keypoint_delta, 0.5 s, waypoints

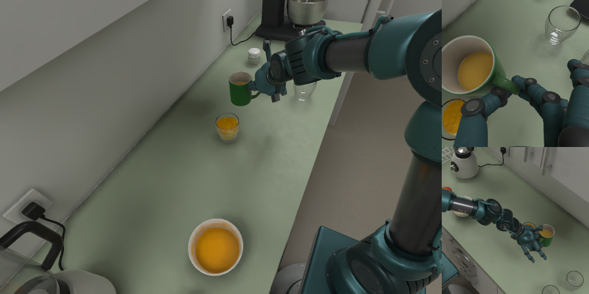R 87 510 677, -19 73 65, 97 5 23, 0, tips 0 -10 143, 35 78 145, 12 2 145, -12 11 146, -35 78 145. Camera 666, -7 77 64, 100 10 0

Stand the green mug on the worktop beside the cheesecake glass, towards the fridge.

R513582524507498504507498502t500522487i500500500m500489494r500477489l500500500
